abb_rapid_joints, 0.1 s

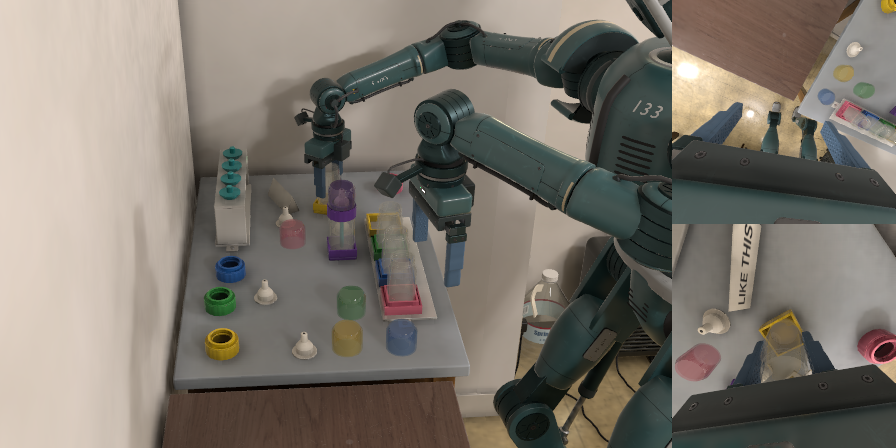R joints 71 70 -86 74 -92 75 -126, 457 -515 56, 0 0 -100, -77 -64 0, 50. L joints 103 34 -87 90 -79 100 -122, 486 144 291, 0 0 -100, 0 -100 0, 110. Torso joints 408. Base. Camera 910 1116 962, -24 -83 -51, -96 28 0
T_ROB_R: MoveAbsJ [71.0,70.1,-86.1,73.6,-92.1,74.9,-126.1], vmax, fine, tool0;
T_ROB_R: g_MoveTo 49.9;
T_ROB_L: MoveAbsJ [102.7,33.6,-87.0,90.2,-79.3,99.9,-122.1], vmax, fine, tool0;
T_ROB_L: g_MoveTo 110.0;
Set_torso [408.2];
Set_base [0.0,0.0,0.0];

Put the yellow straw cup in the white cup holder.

T_ROB_R: MoveAbsJ [72.1,71.4,-85.6,76.3,-92.4,76.6,-125.7], vmax, fine, tool0;
T_ROB_R: g_MoveTo 39.9;
T_ROB_L: MoveAbsJ [102.7,33.6,-86.9,90.3,-79.3,99.9,-122.1], vmax, fine, tool0;
Set_base [-0.3,-0.1,0.0];
